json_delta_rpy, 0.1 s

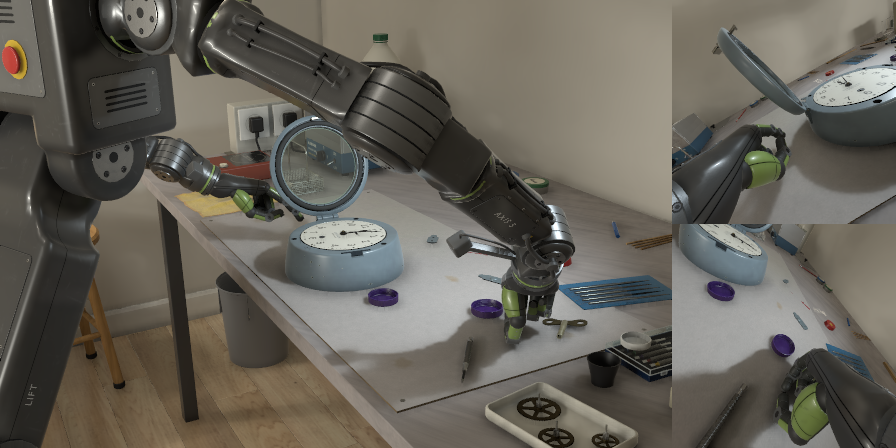R 349 -509 -5, -5 7 -100, 88 47 -1, 0, tips 17 36 106, 19 55 107, 6 44 65, -10 41 58, -21 41 53. L 448 43 26, 15 -34 -93, -83 47 -31, 0, tips 33 -78 94, 29 -110 122, 5 -40 64, -10 -38 59, -22 -37 54. Base. Camera -638 -989 554, 74 59 -33, 61 -79 -4

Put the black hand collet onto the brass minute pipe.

{"right": {"position": {"x": 0.1, "y": -0.1, "z": 1.0}, "thumb": {"thumb_x": -0.1, "thumb_y": -1.3, "thumb_z": 0.3}}}
